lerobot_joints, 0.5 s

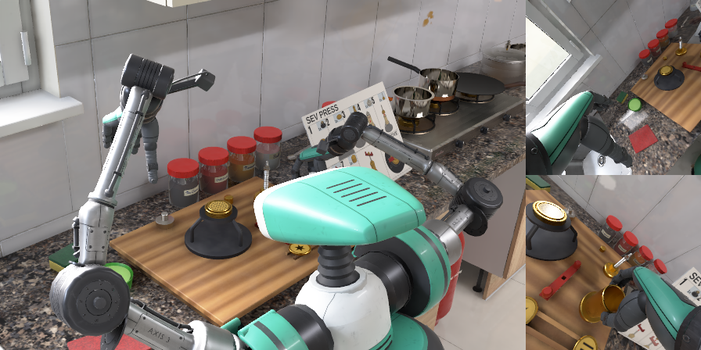R joints 71 94 -33 115 91 -76 19, 481 -392 151, -1 0 -100, 100 8 -1, 49, tips 16 16 124, 24 80 125, 6 80 125, -10 40 59, -21 40 54. L joints 155 46 -73 87 108 -110 35, 402 181 444, 0 -1 -100, -96 29 -1, 96, tips 15 12 123, 21 -106 124, 4 -106 125, -13 -107 122, -28 -104 102. Torso joints 154. Base. Camera -456 780 972, 61 -64 -47, -71 -70 4
{"right_j1.pos": 71.3, "right_j2.pos": 94.0, "right_j3.pos": -33.2, "right_j4.pos": 114.6, "right_j5.pos": 90.9, "right_j6.pos": -76.0, "right_j7.pos": 18.9, "right_grip.pos": 51, "right_thumb_x.pos": 15.7, "right_thumb_y.pos": 16.0, "right_thumb_z.pos": 124.3, "right_index_x.pos": 24.0, "right_index_y.pos": 79.7, "right_index_z.pos": 125.2, "right_middle_x.pos": 6.2, "right_middle_y.pos": 80.4, "right_middle_z.pos": 125.2, "right_ring_x.pos": -9.6, "right_ring_y.pos": 40.2, "right_ring_z.pos": 59.4, "right_little_x.pos": -21.1, "right_little_y.pos": 39.7, "right_little_z.pos": 53.7, "left_j1.pos": 154.7, "left_j2.pos": 45.8, "left_j3.pos": -73.1, "left_j4.pos": 86.6, "left_j5.pos": 107.7, "left_j6.pos": -109.9, "left_j7.pos": 34.6, "left_grip.pos": 100, "left_thumb_x.pos": 15.1, "left_thumb_y.pos": 12.0, "left_thumb_z.pos": 123.1, "left_index_x.pos": 21.1, "left_index_y.pos": -105.7, "left_index_z.pos": 124.2, "left_middle_x.pos": 4.0, "left_middle_y.pos": -106.2, "left_middle_z.pos": 125.3, "left_ring_x.pos": -12.5, "left_ring_y.pos": -106.9, "left_ring_z.pos": 121.5, "left_little_x.pos": -28.1, "left_little_y.pos": -104.4, "left_little_z.pos": 102.2, "t1.pos": 154.0, "forward.pos": 0.0, "left.pos": 0.0, "turn_left.pos": 0.0}

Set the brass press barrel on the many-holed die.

{"right_j1.pos": 76.7, "right_j2.pos": 81.9, "right_j3.pos": -29.0, "right_j4.pos": 109.0, "right_j5.pos": 88.5, "right_j6.pos": -87.3, "right_j7.pos": 13.8, "right_grip.pos": 35, "right_thumb_x.pos": 17.5, "right_thumb_y.pos": 44.2, "right_thumb_z.pos": 117.3, "right_index_x.pos": 22.6, "right_index_y.pos": 64.8, "right_index_z.pos": 122.6, "right_middle_x.pos": 5.4, "right_middle_y.pos": 64.4, "right_middle_z.pos": 121.3, "right_ring_x.pos": -10.1, "right_ring_y.pos": 41.7, "right_ring_z.pos": 56.5, "right_little_x.pos": -21.0, "right_little_y.pos": 40.9, "right_little_z.pos": 52.0, "left_j1.pos": 154.6, "left_j2.pos": 45.9, "left_j3.pos": -73.1, "left_j4.pos": 86.7, "left_j5.pos": 107.7, "left_j6.pos": -109.8, "left_j7.pos": 34.5, "left_grip.pos": 100, "left_thumb_x.pos": 15.1, "left_thumb_y.pos": 12.0, "left_thumb_z.pos": 123.1, "left_index_x.pos": 21.1, "left_index_y.pos": -105.7, "left_index_z.pos": 124.2, "left_middle_x.pos": 4.0, "left_middle_y.pos": -106.2, "left_middle_z.pos": 125.3, "left_ring_x.pos": -12.5, "left_ring_y.pos": -106.9, "left_ring_z.pos": 121.5, "left_little_x.pos": -28.1, "left_little_y.pos": -104.4, "left_little_z.pos": 102.2, "t1.pos": 154.1, "forward.pos": 0.1, "left.pos": 0.0, "turn_left.pos": 0.0}
